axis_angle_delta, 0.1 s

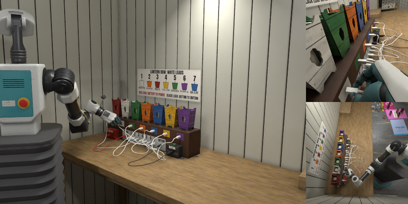R 527 -467 123, 43 -57 -70, -80 -60 1, 0, tips 15 38 123, 17 59 126, 7 45 63, -10 42 56, -22 42 51. Base. Camera -1293 -363 530, 97 -18 -14, -18 -98 0

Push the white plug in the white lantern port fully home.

position: 0.5 -0.4 0.1; rotation: -0.28 -0.62 0.73 0.3; gripper: 0.1; thumb: 0.4 2.3 -1.0; index: 0.4 -2.5 -1.1; middle: 0.0 0.0 0.0; ring: 0.0 0.0 0.0; little: 0.1 -0.1 0.0
base: 0.0 0.0 0.0
